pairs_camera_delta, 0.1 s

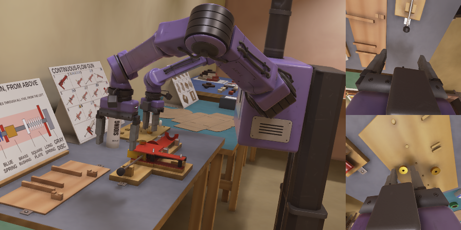R -98 52 1889, -11 97 21, -78 -21 59, 38. L -156 76 1218, -11 97 22, 95 17 -25, 87. Base. Camera 492, 12 -97 -21

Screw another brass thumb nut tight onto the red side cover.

R: position x=-2 y=+13 z=+3 rotation rx=+0.0 ry=+0.3 rz=+0.2 | L: position x=+0 y=+0 z=+0 | base forward=+0 left=+0 turn_left=+0.0
